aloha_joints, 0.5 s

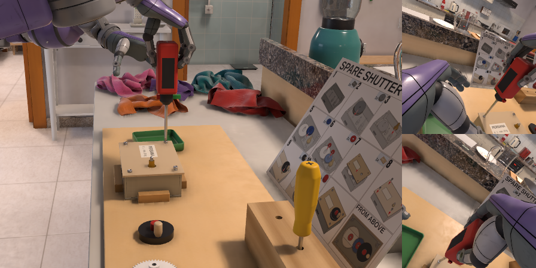R joints 138 4 -87 85 -109 90 -100, 547 108 247, -2 0 -100, 100 1 -2, 36, tips 15 20 124, 21 71 126, 4 71 125, -12 71 122. L joints 40 77 -4 114 113 -42 32, 494 231 199, 0 -84 -54, -100 0 -1, 85, tips 15 3 125, 21 -97 125, 4 -97 126, -13 -97 122. Torso joints 355. Base. Camera 414 -905 445, 19 92 -33, 98 -19 3
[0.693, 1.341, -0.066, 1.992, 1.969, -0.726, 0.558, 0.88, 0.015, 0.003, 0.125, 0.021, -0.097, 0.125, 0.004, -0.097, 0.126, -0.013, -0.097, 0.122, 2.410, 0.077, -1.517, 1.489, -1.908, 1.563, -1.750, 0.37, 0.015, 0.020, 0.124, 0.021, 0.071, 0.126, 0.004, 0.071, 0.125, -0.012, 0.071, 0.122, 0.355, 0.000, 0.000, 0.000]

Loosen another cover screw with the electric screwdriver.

[0.700, 1.339, -0.071, 1.989, 1.967, -0.729, 0.559, 0.88, 0.015, 0.003, 0.124, 0.021, -0.097, 0.126, 0.004, -0.097, 0.125, -0.013, -0.098, 0.121, 2.401, 0.080, -1.524, 1.499, -1.917, 1.558, -1.742, 0.21, 0.018, 0.063, 0.106, 0.020, 0.045, 0.117, 0.004, 0.057, 0.120, -0.012, 0.065, 0.120, 0.355, 0.000, 0.000, 0.000]
